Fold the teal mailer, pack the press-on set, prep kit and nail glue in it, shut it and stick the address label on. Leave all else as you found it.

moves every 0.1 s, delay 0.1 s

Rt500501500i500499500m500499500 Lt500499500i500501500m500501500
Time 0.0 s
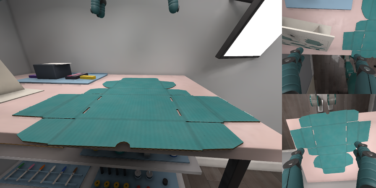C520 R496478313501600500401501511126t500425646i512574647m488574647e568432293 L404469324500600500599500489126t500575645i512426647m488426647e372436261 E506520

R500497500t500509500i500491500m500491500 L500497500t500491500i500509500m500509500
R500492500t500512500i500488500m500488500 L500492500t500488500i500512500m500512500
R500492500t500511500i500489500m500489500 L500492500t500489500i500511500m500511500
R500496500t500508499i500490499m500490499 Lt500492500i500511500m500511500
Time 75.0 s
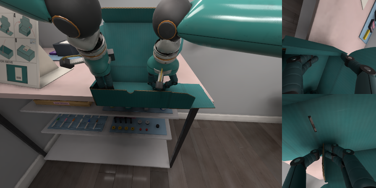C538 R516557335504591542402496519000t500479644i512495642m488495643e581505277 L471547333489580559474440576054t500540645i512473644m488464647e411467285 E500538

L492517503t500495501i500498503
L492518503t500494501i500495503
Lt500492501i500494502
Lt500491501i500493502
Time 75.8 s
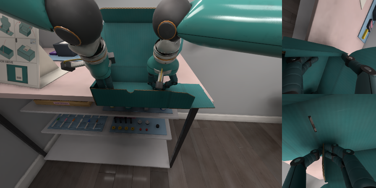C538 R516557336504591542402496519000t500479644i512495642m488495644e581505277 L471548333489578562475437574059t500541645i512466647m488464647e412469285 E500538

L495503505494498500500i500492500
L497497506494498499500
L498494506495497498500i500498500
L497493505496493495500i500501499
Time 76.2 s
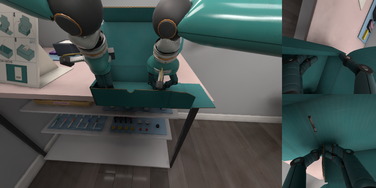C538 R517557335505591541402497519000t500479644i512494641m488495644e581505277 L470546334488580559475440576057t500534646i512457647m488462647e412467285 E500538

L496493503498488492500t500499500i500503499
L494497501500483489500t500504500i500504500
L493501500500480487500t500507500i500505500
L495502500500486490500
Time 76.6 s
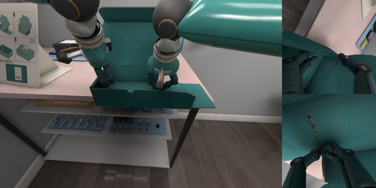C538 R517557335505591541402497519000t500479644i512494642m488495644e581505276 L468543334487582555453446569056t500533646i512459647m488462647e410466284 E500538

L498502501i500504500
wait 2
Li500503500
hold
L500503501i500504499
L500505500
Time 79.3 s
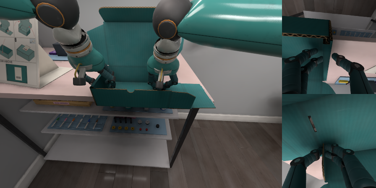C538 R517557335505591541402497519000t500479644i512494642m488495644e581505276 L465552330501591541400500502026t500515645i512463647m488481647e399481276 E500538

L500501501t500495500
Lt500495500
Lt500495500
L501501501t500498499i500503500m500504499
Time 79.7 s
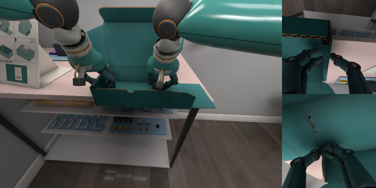C538 R517557335505591541402497519000t500479644i512494641m488495644e581505276 L465552330501591541400500502021t500509645i512463647m488479647e399481276 E500538

Lt500491495i500510498m500510497
Lt500483490i500517496m500517494
Lt500479487i500520495m500521492
hold
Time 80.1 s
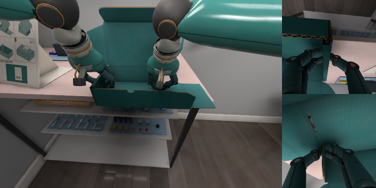C538 R517557335505591541402497519000t500479644i512494641m488495644e581505276 L465552330501591541400500502010t500504643i512472645m488482646e399481276 E500538

Lt500481489i500509498m500522491
L502500501t500480489i500506499m500523491
hold
hold
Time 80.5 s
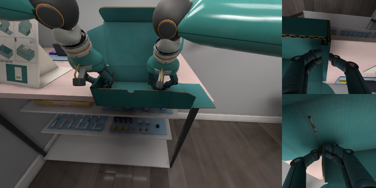C538 R517557335505591541402497519000t500479644i512494641m488495644e581505276 L465552330501591541400500502004t500503644i512481644m488482646e399481276 E500538

hold
R504514498t500508498i500497501m500498499 L502503502
R504511498t500503499i500499500m500499499 L502506502t500479487i500508498m500525490
R504507498t500499500i500501500m500501500 L502507501
R503504498t500498500i500502500m500502500 L501508501
R502501499t500497500i500503500m500503500 L501509501
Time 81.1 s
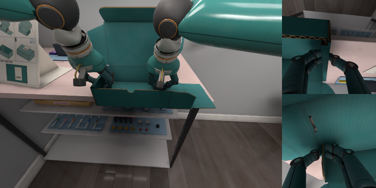C538 R517557335505591541402497519000t500478644i512495642m488495644e581505276 L465552330501591541400500502003t500503644i512482644m488482646e399481276 E500538

R501497500t500496500i500504500m500505500
R501494501t500486500i500524503m500522502
R500493501t500485500i500525504m500525502
R499493501500499500500t500487501i500522504m500522503
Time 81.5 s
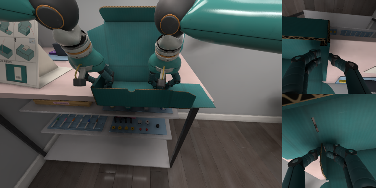C538 R518555334505591540402497519013t500472645i512502642m488502644e582504276 L466552331501591542400500502003t500502644i512482644m488482646e399481276 E500538

R498493500500497500500t500496500
R494493499500489498500t500501501m500506501
R490493499501481497500t500503500i500503500
R487494499501476496500
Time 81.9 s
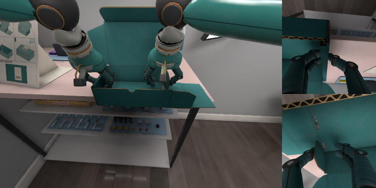C538 R516551334503591541401498511045t500461645i512523646m488524647e583502277 L466552331501591542400500502003t500502644i512482644m488482646e399481276 E500538

R486496498501474496500t500503500i500501500
R488499499502473496500
R491502502502474496500t500503500 Li500508497
R490503506501480497500
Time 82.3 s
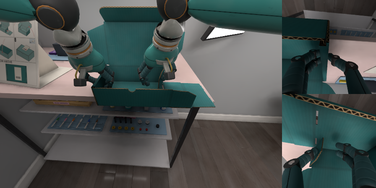C538 R511549333492590543404504474045t500463645i512525646m488525647e584498278 L466552331501591542400501502003t500502643i512481644m488482646e399481276 E500538

R490502510500488498500
R492502509500494499500
R495500505
R501492499 Lt500481488i500509497
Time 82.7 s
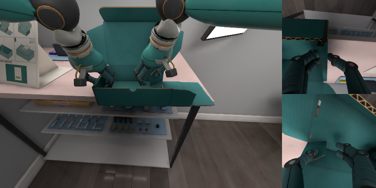C538 R507549336486590542411508454044t500464646i512525646m488525647e583496280 L466552331502591542400501502003t500502643i512481643m488482646e399481276 E500538

R506482496
R508476493
R508475493t500499500
R505485496
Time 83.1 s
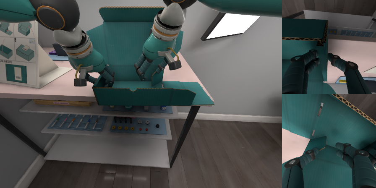C538 R508542335486590542412508454043t500465645i512525646m488525647e586493280 L466553331502591542400501502003t500502643i512481643m488482646e399481276 E500538

R502496499t500501500
R500501500t500503500
Rt500506500 L499508499
Rt500507500
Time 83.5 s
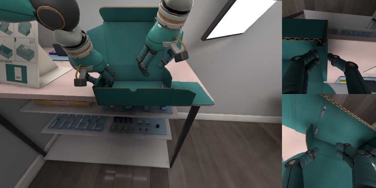C538 R510538333486590542412508454042t500465645i512525646m488525647e587491280 L466553331502591542400501502003t500502643i512481643m488482646e399481276 E500538

Rt500507500
hold
R500500500
Lt500481489i500510496
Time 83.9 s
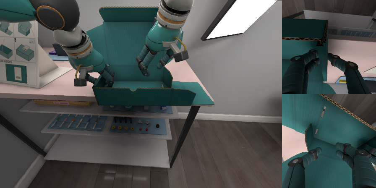C538 R510538333486590542412508454035t500473645i512525646m488525647e587491280 L466552331502591542400501502003t500502643i512481643m488482646e399481276 E500538

hold
hold
R508500493496517507500
R517498485492534514500
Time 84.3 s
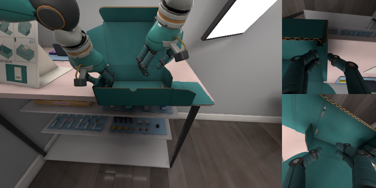C538 R510538333486590542410506456034t500474645i512525646m488525647e587491280 L466553331502591542400501502003t500502643i512481643m488482646e399481276 E500538

R521498482491540516500
R521498483490541516500e515513487
R520498483490541517500
R520497483491541517500
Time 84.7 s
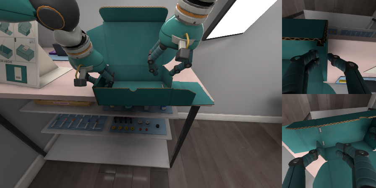C538 R519536325488592537403481515034t500474645i512525646m488525647e593497275 L466553331502591542400501502003t500502643i512481643m488482646e399481276 E500538

R521498483490541516500
R520498483490540516500 Lt500482490
R519500484491538516500
R518503485492535514500
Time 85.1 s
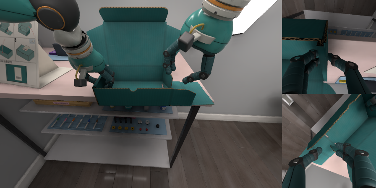C538 R528535317485594532436466569034t500474645i512525646m488525647e599504268 L466553331502591542400501502003t500502643i512481643m488482646e399481276 E500538

R514511490494527510500
R508520496496516506500
R503525502
R500525508500497500500
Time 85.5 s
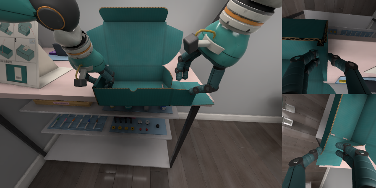C538 R533541313483594530468466588034t500474645i512525646m488525647e603511260 L466553331502591542400501502003t500502643i512481643m488482646e399481276 E500538

R497516516502488498500
R494506522503481496500
R490500523504477495500
R486500520504475495500
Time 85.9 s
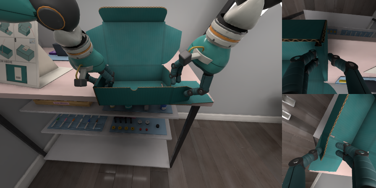C538 R531547320481594529450465579035t500473646i512525646m488525647e602511261 L466553331502591542400501502003t500502643i512481643m488483646e399481276 E500538

R482499517504474495500
R479499513504474495500 Li500512496
R476500509504476495500
R474501506504478495500t500503500
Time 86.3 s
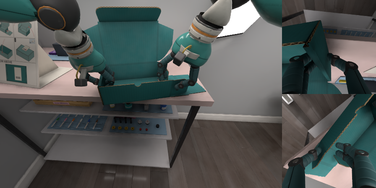C538 R523546326477594526421467552036t500472646i512525646m488525647e597507268 L466553331501591542400501502003t500502643i512479644m488484646e399481276 E500538

R472501501503483496500 Lt500483491i500515495m500522490
R472501496502488498500t500504499
R474501491
R477501488500498500500t500505499
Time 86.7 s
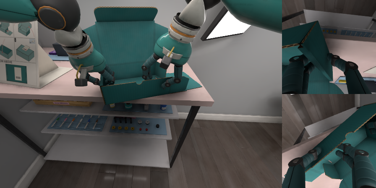C538 R511546326476594524410469531036t500472646i512525646m488525647e590505273 L466553331501591542400501501004t500502643i512478644m488484646e399481276 E500538

R485501490t500504499
R492499495
R499491500t500504499i500500501
R503481503
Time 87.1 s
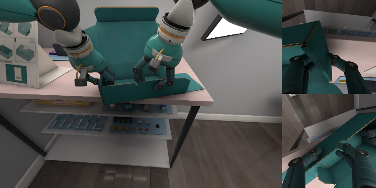C538 R506546322477594524410470531035t500473646i512525646m488525647e585506274 L466553331501591542400501501003t500502643i512479644m488484646e399481276 E500538

R506474506
R508474507
R506483506i500498499
R503494503i500499499
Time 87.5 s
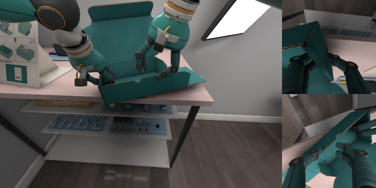C538 R508536324476594525410469531033t500475645i512526647m488525647e587501276 L466553331502591542400501501004t500502644i512478644m488485646e399481276 E500538

Rt500499500
Rt500498501
R502501500500502500500t500497501 Lt500481489i500518493m500524489
R511500493498512502500 L498507498t500479487i500520491m500525488
R520500485497521504500t500499500 L498506498
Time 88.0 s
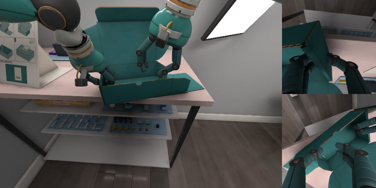C538 R509535324476594525410469532033t500475645i512525646m488525647e587500276 L466553331501591542400501502003t500502643i512479644m488484646e399481276 E500538

R525500481496526505500 L498504498
R526499481496527506500 L498503498m500526487
R526499481496527506500 L498503496499501501500
R526500481496526505500 L498503495499502501500
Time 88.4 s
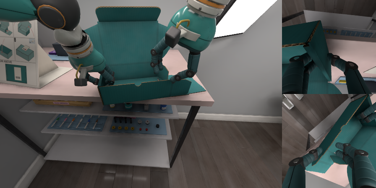C538 R519535317479594528430465562034t500474646i512525646m488525647e595505270 L466552330501591541400501502003t500502643i512479643m488484646e399481276 E500538

R525500481496526505500 L498503494
R524500482496526505500 L498503494500502500500
R519500486497520504500 L499503494500502500500
R512501491497513502500e510499493 L499503496499502500500
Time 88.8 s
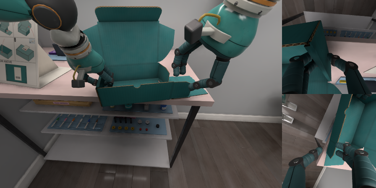C538 R530534309483594531462465586034t500474646i512525646m488525647e603510261 L466552329502591541400500504003t500502643i512479643m488484646e398481275 E500538

R505501496498506501500e506495499 L499503497
R501501499
hold
hold
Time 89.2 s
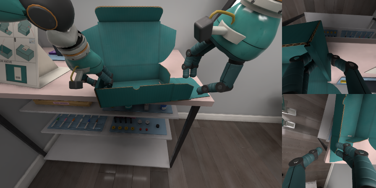C538 R534534307484594531474466590034t500474646i512525646m488525647e606509259 L466552328503591541400501506003t500502643i512479643m488484646e397481275 E500538

hold
L499503500499503501500
L500502501500506501500
L501501501500508500500
L501501501500508500500
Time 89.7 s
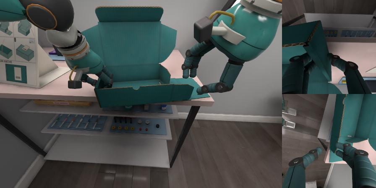C538 R534534307484594530474466590034t500474646i512525646m488525647e606509260 L466552328504591541400500510003t500502643i512479643m488484646e397480275 E500538

L501501501500508500500
L501500502500507500500
L501500501499504500500
L501500501499502500500
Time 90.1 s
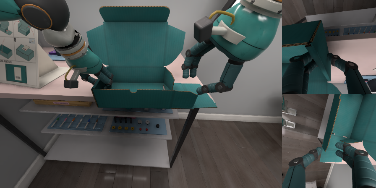C538 R534534307484594530473466590034t500474646i512525646m488525647e606509260 L466552329509591541402500521003t500502643i512480643m488484646e396479274 E500538

hold
hold
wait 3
L500499499
hold
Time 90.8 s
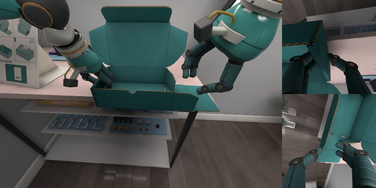C538 R534534307484594530473466590034t500474646i512525646m488525647e606509259 L467552329510591540403500522003t500502643i512480643m488484646e396479274 E500538

Lt500479488i500519491
hold
hold
L500497499t500487493i500512495m500517493
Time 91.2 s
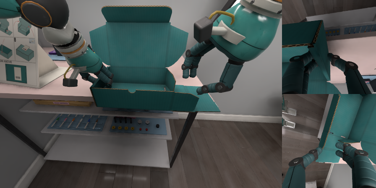C538 R534534307484594530473466590034t500474646i512525646m488525647e606509259 L466552329509591540403500522003t500503644i512480643m488484646e396479274 E500538

L500495499t500498499i500502500m500503499
L500494500t500501500i500499500m500499500
L500492500t500502500i500497500m500498500
L500481500t500503500i500496500m500497500
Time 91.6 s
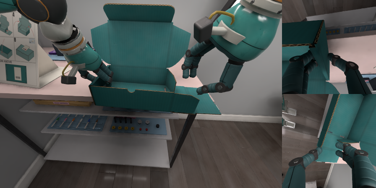C538 R534534307484594530473466590034t500474646i512525646m488525647e606509259 L466550328509591540403500522007t500504644i512479644m488482647e395478274 E500538

L501470500t500509500i500493501m500495500
L504466502499499499500t500525500i500484502m500486499
R501501500 L510471504497497499500t500522501i500486503m500490500
R501508500 L523482510493494500500i500492502m500495500e526489517
